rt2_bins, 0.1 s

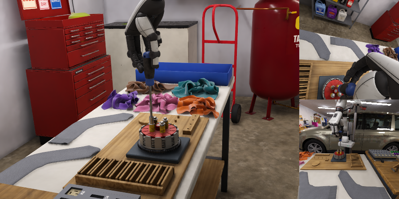R 639 168 302, -32 7 -94, 91 -23 -33, 36, tips 21 38 177, 34 95 178, 9 95 178, -14 57 94, -31 55 85. Base. Camera 11 933 506, 61 -74 -30, -78 -63 -4

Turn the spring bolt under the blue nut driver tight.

0 128 128 128 128 128 128 227 128 128 128 128 128 128 128 128 128 128 128 128 128 128 128 128 128 128
